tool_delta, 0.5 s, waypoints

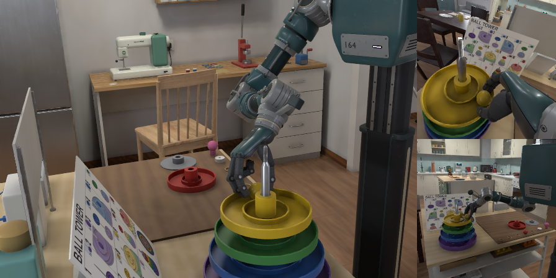R 86 432 902, 12 92 -38, -94 -1 -34, 42, tips 16 18 125, 24 74 125, 6 75 126, -10 40 62, -21 39 58. Base. Camera 616, -1 33 95, 100 5 0

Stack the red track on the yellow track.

R446501454493502514524t498487499i500510501m500510499r500500503l500500501 B500500500
